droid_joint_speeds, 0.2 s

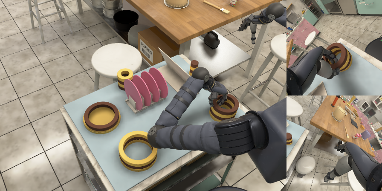R joints 85 43 -70 87 -119 79 -138, 660 -230 262, 0 0 -100, 100 0 0, 96, tips 15 -12 123, 21 106 124, 4 106 125, -13 107 122, -28 104 102. L joints 41 32 -46 116 75 -83 -28, 409 47 107, 0 0 -100, 3 100 0, 22, tips 15 -28 124, 24 -64 125, 6 -65 125, -10 -40 66, -21 -39 59. Torso joints 684. Base. Camera -323 652 1128, 64 -21 -74, -31 -95 0

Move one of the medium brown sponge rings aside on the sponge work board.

[0.00, 0.00, 0.00, 0.00, 0.00, 0.00, 0.00, 0.00, 0.000, 0.000, 0.000, 0.000, 0.000, 0.000, 0.000, 0.000, 0.000, 0.000, 0.000, 0.000, 0.000, 0.000, 0.000, -0.04, 0.01, -0.02, -0.02, -0.03, 0.04, -0.04, 0.84, 0.001, -0.012, 0.005, 0.000, 0.023, 0.000, 0.000, 0.019, 0.000, 0.000, 0.000, 0.000, 0.000, 0.000, 0.000, 0.000, 0.000, 0.000, 0.00]
